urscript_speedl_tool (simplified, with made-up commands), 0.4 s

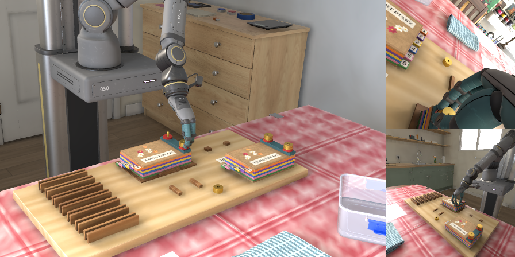R 4 514 1124, 1 100 1, 31 1 -95, 10, tips 18 30 104, 20 48 105, 6 56 107. Base. Camera 600, 2 39 92, 100 -4 0

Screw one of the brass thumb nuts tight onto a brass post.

speedl(in_tool([0.002, 0.003, 0.000, -0.01, 0.02, 0.33]), a=5)
rq_move(255)
set_thumb([0.001, -0.001, 0.003])
set_index([-0.002, -0.003, 0.001])
set_middle([0.000, 0.000, 0.000])
set_base([0.000, 0.000, 0.000])
